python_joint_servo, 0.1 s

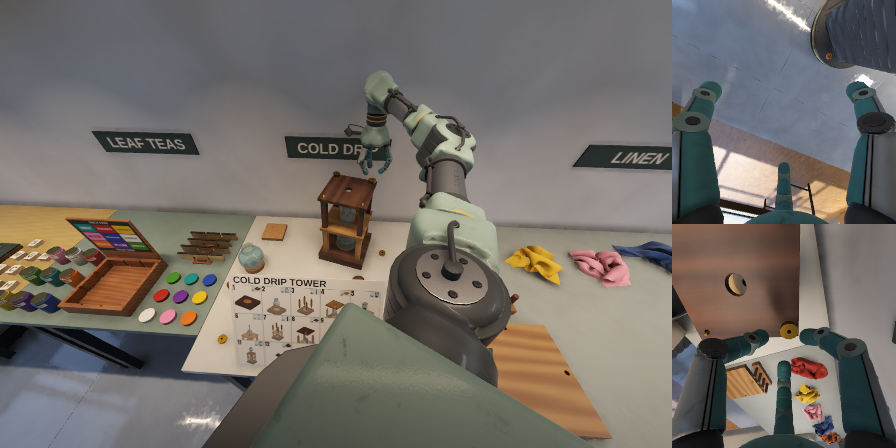R joints 86 82 -70 56 128 -132 131, 346 -724 383, -4 0 -100, -34 -94 1, 42, tips 0 -28 146, 25 14 147, -25 15 146. L joints 110 26 68 127 33 109 79, 94 537 451, 0 0 -100, 0 -100 0, 142, tips 0 82 147, 71 -41 147, -71 -41 147. Torso joints 496. Base. Head -57 43. Camera 69 -71 776, 40 -61 -69, -84 -55 0
right.servo_j([1.497, 1.425, -1.224, 0.981, 2.229, -2.299, 2.285])
right.gripper.move(0.042)
right.move_thumb(0.000, -0.028, 0.146)
right.move_index(0.025, 0.014, 0.147)
right.move_middle(-0.025, 0.015, 0.146)
left.servo_j([1.917, 0.451, 1.187, 2.215, 0.581, 1.894, 1.381])
left.gripper.move(0.142)
left.move_thumb(0.000, 0.082, 0.147)
left.move_index(0.071, -0.041, 0.147)
left.move_middle(-0.071, -0.041, 0.147)
torso.move(0.496)
base.move(0.000, 0.000, 0.000)
head.move(-0.991, 0.755)

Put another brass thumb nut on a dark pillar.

right.servo_j([1.597, 1.388, -1.252, 1.016, 2.308, -2.496, 2.130])
right.move_thumb(0.000, -0.029, 0.147)
left.servo_j([1.918, 0.450, 1.186, 2.215, 0.580, 1.894, 1.381])
